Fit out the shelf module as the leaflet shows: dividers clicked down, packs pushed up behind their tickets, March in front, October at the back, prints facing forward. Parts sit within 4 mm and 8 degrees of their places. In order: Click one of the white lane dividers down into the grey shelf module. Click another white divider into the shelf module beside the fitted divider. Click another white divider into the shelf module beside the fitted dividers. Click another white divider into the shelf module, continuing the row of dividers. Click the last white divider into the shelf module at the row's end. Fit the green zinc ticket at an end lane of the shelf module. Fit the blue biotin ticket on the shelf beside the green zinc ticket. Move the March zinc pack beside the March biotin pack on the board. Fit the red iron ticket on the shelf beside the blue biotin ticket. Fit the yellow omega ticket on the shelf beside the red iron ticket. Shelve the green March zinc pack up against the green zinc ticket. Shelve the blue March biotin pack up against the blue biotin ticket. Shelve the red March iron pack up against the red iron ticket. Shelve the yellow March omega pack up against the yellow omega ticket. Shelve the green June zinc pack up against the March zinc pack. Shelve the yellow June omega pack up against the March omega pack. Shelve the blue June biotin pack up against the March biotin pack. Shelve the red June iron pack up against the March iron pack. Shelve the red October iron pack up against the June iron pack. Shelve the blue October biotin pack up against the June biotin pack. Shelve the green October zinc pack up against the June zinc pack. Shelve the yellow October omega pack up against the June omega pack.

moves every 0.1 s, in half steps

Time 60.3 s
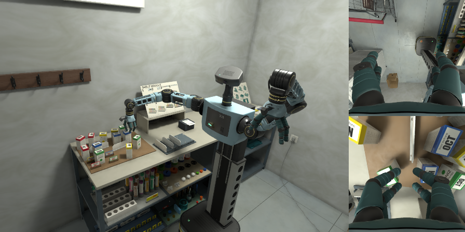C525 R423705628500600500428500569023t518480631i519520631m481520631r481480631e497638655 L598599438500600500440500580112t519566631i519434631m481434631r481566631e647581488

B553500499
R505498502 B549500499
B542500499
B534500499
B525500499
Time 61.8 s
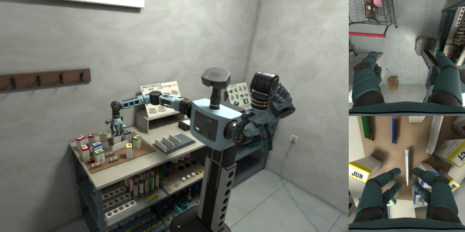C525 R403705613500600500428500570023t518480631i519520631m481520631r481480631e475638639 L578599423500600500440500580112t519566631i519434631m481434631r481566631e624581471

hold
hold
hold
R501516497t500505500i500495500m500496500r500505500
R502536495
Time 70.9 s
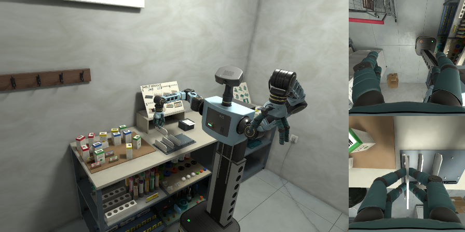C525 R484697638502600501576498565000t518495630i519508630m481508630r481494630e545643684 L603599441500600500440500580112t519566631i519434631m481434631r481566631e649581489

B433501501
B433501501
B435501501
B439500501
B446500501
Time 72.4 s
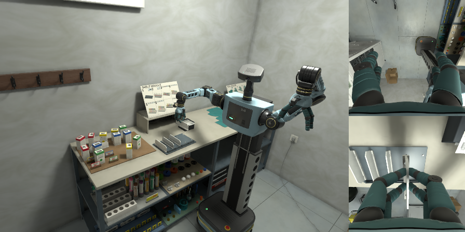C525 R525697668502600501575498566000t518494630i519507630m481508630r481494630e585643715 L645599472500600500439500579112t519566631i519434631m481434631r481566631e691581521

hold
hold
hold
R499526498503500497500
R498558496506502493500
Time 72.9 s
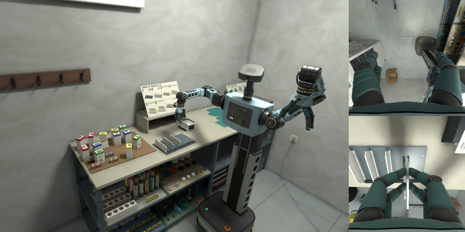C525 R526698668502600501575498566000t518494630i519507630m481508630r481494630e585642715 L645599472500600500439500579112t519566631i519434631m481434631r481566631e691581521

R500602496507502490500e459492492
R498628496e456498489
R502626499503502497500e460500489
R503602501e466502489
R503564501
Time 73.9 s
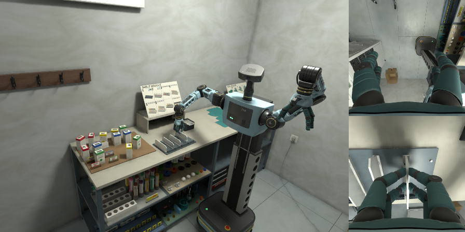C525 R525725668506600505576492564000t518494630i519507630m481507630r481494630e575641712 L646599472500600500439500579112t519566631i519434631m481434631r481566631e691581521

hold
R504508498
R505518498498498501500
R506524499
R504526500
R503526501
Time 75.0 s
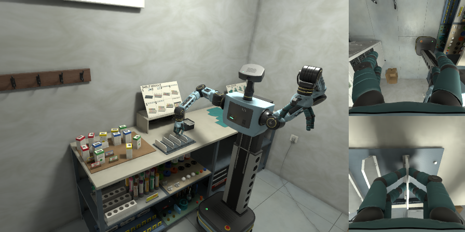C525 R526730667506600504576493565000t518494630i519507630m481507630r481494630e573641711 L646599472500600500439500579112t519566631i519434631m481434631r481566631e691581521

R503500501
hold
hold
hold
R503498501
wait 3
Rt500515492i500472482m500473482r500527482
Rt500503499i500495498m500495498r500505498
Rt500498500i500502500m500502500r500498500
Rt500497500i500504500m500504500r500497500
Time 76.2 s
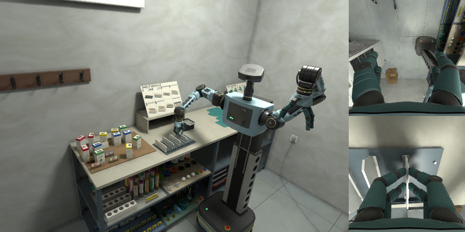C525 R526730667506600504576493565000t518492630i519509631m481509631r481492631e573641712 L646599472500600500439500579112t519566631i519434631m481434631r481566631e691581521

Rt500492500i500508500m500508500r500491500
Rt500488500i500511500m500512500r500487500
Ri500508500m500508500r500489500
Rt500495500r500494500
R500500500m500501500
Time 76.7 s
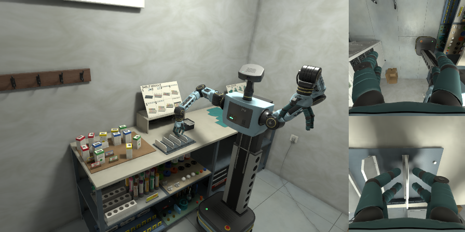C525 R526730667506600504576493565023t518480630i519519631m481519630r481480631e573641712 L646599472500600500439500579112t519566631i519434631m481434631r481566631e691581521

Rt500500501
hold
hold
R503490501
R503466501
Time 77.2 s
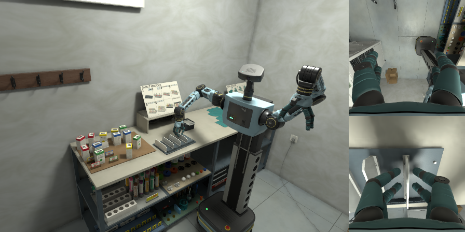C525 R526729667506600504576493565023t518480631i519519631m481519630r481480631e573641712 L646599472500600500439500579112t519566631i519434631m481434631r481566631e691581521

R501432502500502500500
R498392501498504501500e538500511
R476376500497518503500e528502509
R432392500495546509500e492508497
R387424498495576513500e451506485
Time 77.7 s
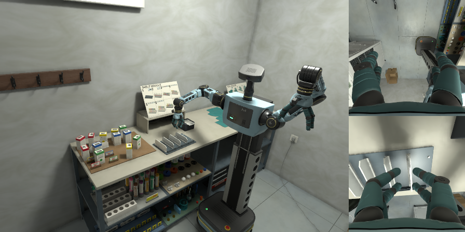C525 R520709667503600501584497554023t518480631i519519631m481519630r481480631e578641713 L646599472500600500439500579112t519566631i519434631m481434631r481566631e691581521

R353458496494598516500e422502472
R348482494495600518500
R370492495497586517500
R406496496498564516500
R449496499500538511500
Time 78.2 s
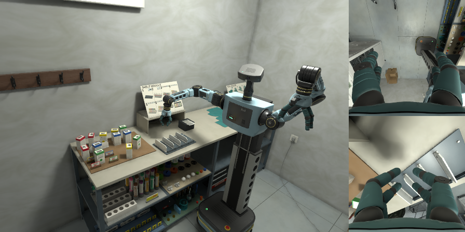C525 R493706666493600499600507497023t518480631i519519631m481519630r481480631e563641707 L645599472500600500439500579112t519566631i519434631m481434631r481566631e691581521

hold
hold
hold
hold
hold
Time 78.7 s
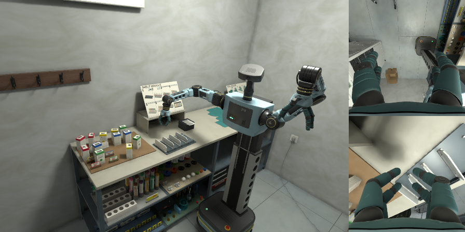C525 R492706666491600500599509493023t518480631i519519631m481519630r481480631e561640706 L645599472500600500439500579112t519566631i519434631m481434631r481566631e691581521

B503500500
B509500500
B516500500
B524500500
B531500500
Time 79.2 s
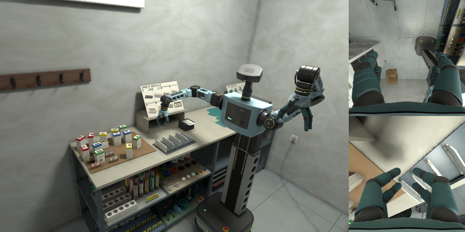C525 R486705662491600500599509493023t518480631i519519631m481519630r481480631e556640702 L640599468500600500439500579112t519566631i519434631m481434631r481566631e687581517

B538500500
B544500500
B550500500
B554500500
B557500500
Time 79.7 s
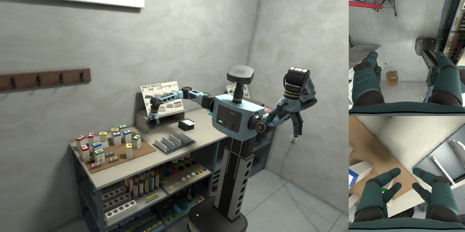C525 R466706647491600500599509493023t518480631i519519631m481519630r481480631e538640688 L620599453500600500439500579112t519566631i519434631m481434631r481566631e668581503

B560500500
B563500500
B564500500
B564500500
B563500500
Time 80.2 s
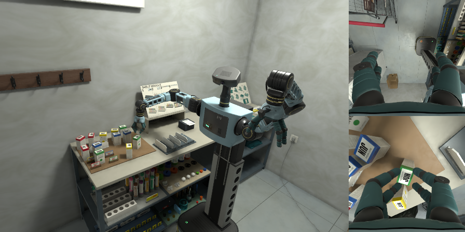C525 R439706626491600500599509493023t518480631i519519631m481519630r481480631e512640668 L593599432500600500439500579112t519566631i519434631m481434631r481566631e642581483

B561500500
B558500500
B554499500
B550499500
B545500500
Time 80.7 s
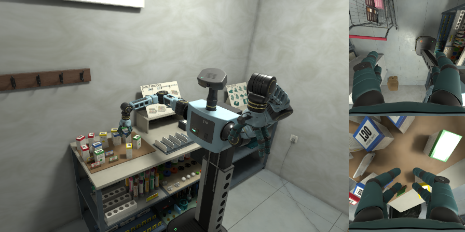C525 R417706609491600500599509493023t518480631i519519631m481519630r481480631e488640650 L570599415500600500439500579112t519566631i519434631m481434631r481566631e619581465

B539500500
B532500500
B526500500
B518500500
B511500500
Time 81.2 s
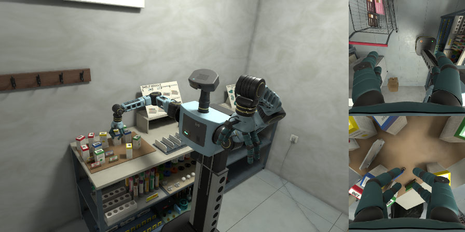C525 R405706600491600500599509493023t518480631i519519631m481519630r481480631e476640640 L559599406500600500439500579112t519566631i519434631m481434631r481566631e606581455

hold
hold
hold
hold
hold
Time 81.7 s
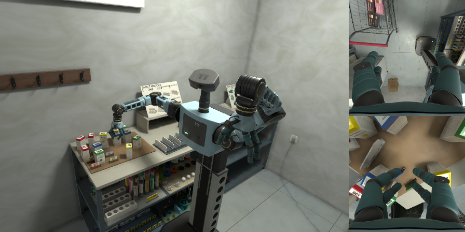C525 R405706600491600500599509493023t518480631i519519631m481519630r481480631e475640640 L559599406500600500439500579112t519566631i519434631m481434631r481566631e605581455

R483500506501514502500t500504500i500497501m500498501r500503500
R463498515501530506500t500504499i500495499m500496499r500505499
R430498529503554512500t500512496i500483494m500484494r500517494
R403500539505574515500t500503499i500495499m500496499r500504499
R384508543510588517500t500508497i500488496m500488496r500512496
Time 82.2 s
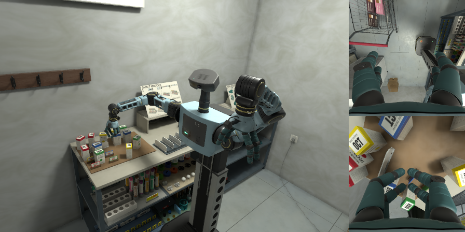C525 R393706605487599505592514463005t518488629i519509628m481510628r481490628e470639636 L559599406500600500439500579112t519566631i519434631m481434631r481566631e605581454

R377522544512594517500t500495502i500507503m500506503r500494503
R397550535511580515500
R426578526510558513500r500492503
R459584516507534510500
R483570510
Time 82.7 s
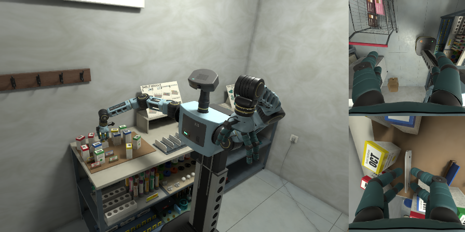C525 R376718611485597518565523428015t518484631i519515631m481515631r481485631e455640621 L559599406500600500439500579112t519566631i519434631m481434631r481566631e605581455

R498544505
hold
hold
hold
R502500499500500500500
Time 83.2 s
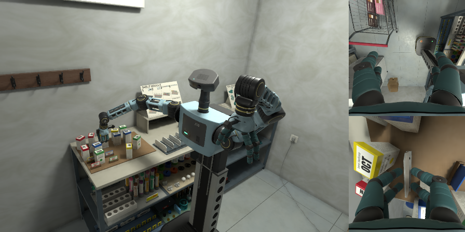C525 R375722611484597518564525427015t518484631i519516631m481516631r481484631e454641620 L559599406500600500439500579112t519566631i519434631m481434631r481566631e605581455

hold
hold
R503498501
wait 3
R502476499t500494500i500507500m500507500r500493500
R503450501501500502500t500493500
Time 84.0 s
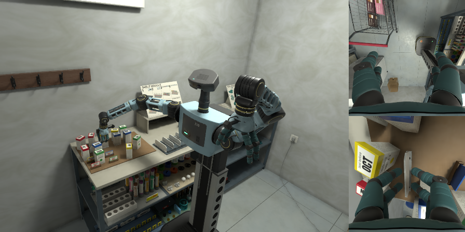C525 R375721611484597518564524427021t518481631i519518631m481518631r481482631e454641620 L559599406500600500439500579112t519566631i519434631m481434631r481566631e605581455

R505414502508500507500
R511402504517500514500
R513456505524500520500i500502500
R513528505526500523500r500499500
R510574502519500518500
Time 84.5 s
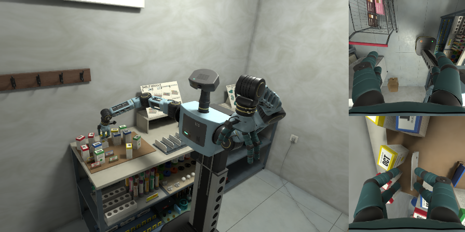C525 R377713612473591530560540431030t518477631i519523631m481523631r481477631e458639625 L559599406500600500439500579112t519566631i519434631m481434631r481566631e605581455

R504578500
R504550500503498503500
R503524501
hold
hold
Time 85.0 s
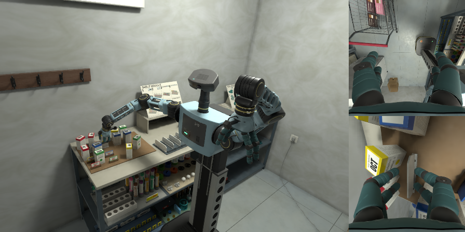C525 R377721613471590533560544433030t518477631i519523631m481523631r481477631e457641624 L559599406500600500439500579112t519566631i519434631m481434631r481566631e605581455

hold
hold
hold
R502512499
R500522500e488498488
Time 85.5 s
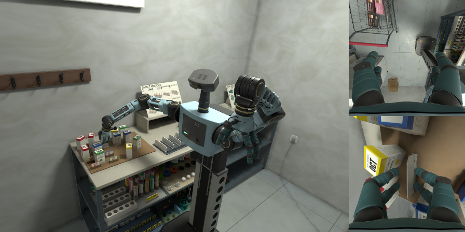C525 R377723612471590533560544433030t518477631i519523631m481523631r481477631e457641624 L559599406500600500439500579112t519566631i519434631m481434631r481566631e605581455

R497532503
R494534507
R493534510
R493532510
R497520508
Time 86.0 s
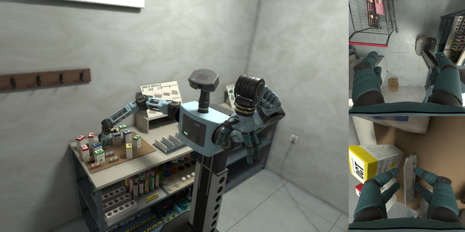C525 R375730614471590533560544433030t518477631i519523631m481523631r481477631e454642620 L559599406500600500439500579112t519566631i519434631m481434631r481566631e605581455

R500510504501500502500
hold
hold
hold
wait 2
Rt500505500i500495500m500496500r500505500
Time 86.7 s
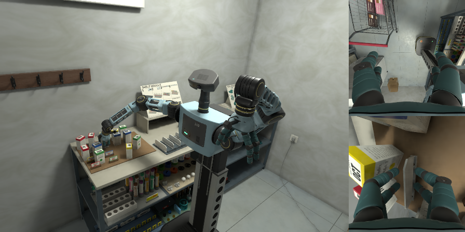C525 R375731614471590533560544433030t518477631i519523631m481523631r481477631e453643619 L559599406500600500439500579112t519566631i519434631m481434631r481566631e605581455

hold
Ri500495500m500496500r500505500
Rt500505500i500495500m500496500r500505500
Ri500495500m500496500r500505500
Rt500505500i500495500m500496500r500505500
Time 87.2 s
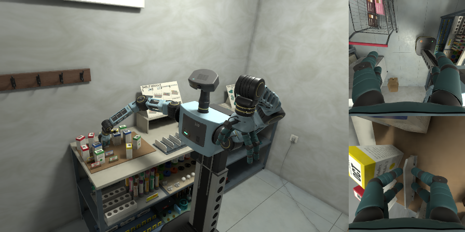C525 R375731614471590533560544433015t518485631i519516631m481517631r481484631e453643619 L559599406500600500439500579112t519566631i519434631m481434631r481566631e605581455

Rt500505500i500495500m500496500r500505500
Rt500505500i500495500m500496500r500505500
Rt500505500i500495500m500496500r500505500
Rt500505500i500495500m500496500r500505500
Rt500505500i500495500m500496500r500505500
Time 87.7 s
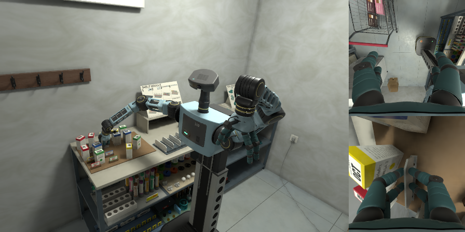C525 R375731614471590533560544433003t518491631i519510632m481511631r481491631e453643619 L559599406500600500439500579112t519566631i519434631m481434631r481566631e605581455

Rt500499500i500500499m500496500r500503500
Rt500501499i500498499m500500501r500501499
Rt500513494i500480490m500483492r500518491
Rt500524486i500465478m500468479r500533477
Rt500530479i500458465m500459466r500541465
R505490498t500528481m500460466r500538468
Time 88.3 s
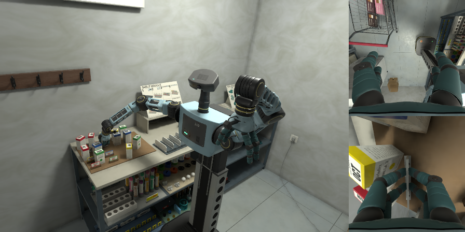C525 R375731614471590533560544433000t518495630i519508631m481509631r481495630e453643619 L559599406500600500439500579112t519566631i519434631m481434631r481566631e605581455

R508474494t500526482r500537469
R511458491
R512448488
R511430491
R507404492
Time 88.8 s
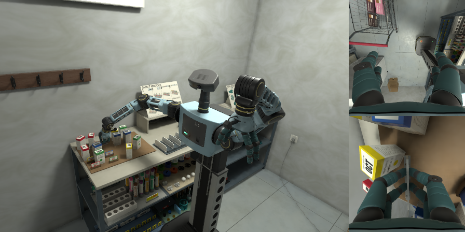C525 R377723612470590533560544433000t518495629i519508631m481509631r481496629e456641623 L559599406500600500439500579112t519566631i519434631m481434631r481566631e605581455

R515380495497492499500
R534366493496478495500
R568380489493454490500
R605416484490426483500
R633454480488404479500
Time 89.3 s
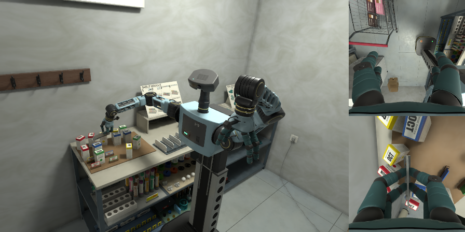C525 R385700610468592523574539446000t518495629i519508631m481509631r481496629e469639636 L559599406500600500439500579112t519566631i519434631m481434631r481566631e605581455

R649480475489390474500i500459465m500460465e622526568
R654492472491386471500e616524553
R654496468497384469500e603522539
R652498467501384469500e587514527
R650500468506386469500e575504521
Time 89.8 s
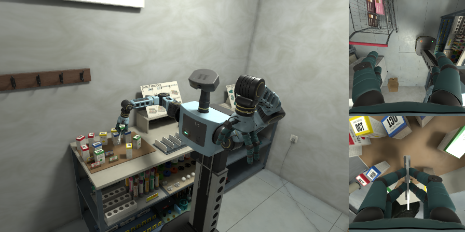C525 R416698604479598498597521515000t518495629i519508631m481509630r481496629e492644647 L559599406500600500439500579112t519566631i519434631m481434631r481566631e605581454

R635500473507398473500e556500512
R608500478508418479500
R574500484504444485500
R542500492502468490500
Rt500525483i500458464m500460464r500536470
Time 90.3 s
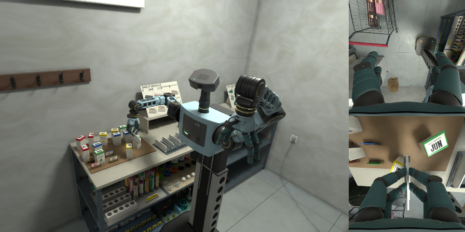C525 R436698600494600495577508563000t518495629i519508631m481509630r481496629e500643649 L559599406500600500439500579112t519566631i519434631m481434631r481566631e605581454

R506500499
hold
hold
B498500500
B493500500
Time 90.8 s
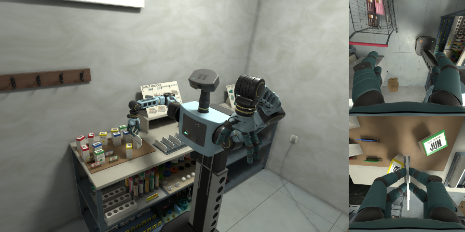C525 R437698600495600495576507565000t518495629i519508631m481508630r481495629e501643649 L559599406500600500439500579112t519566631i519434631m481434631r481566631e605581455

B485500500
B477500500
B469500500
B462500500
B455500499
